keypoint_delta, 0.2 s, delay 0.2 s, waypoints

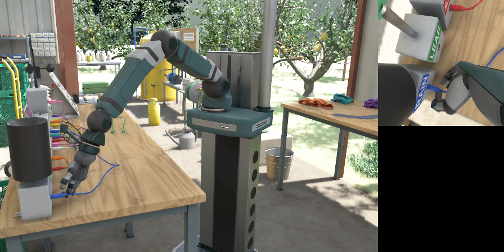R -363 439 889, -26 47 -84, -19 83 53, 12, tips 17 27 107, 17 65 108, 6 44 69. Base. Camera 482, 0 25 97, 100 -1 0

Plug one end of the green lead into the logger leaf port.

R542455562500501501501494496t500501500i500500500m500500505 B500500500
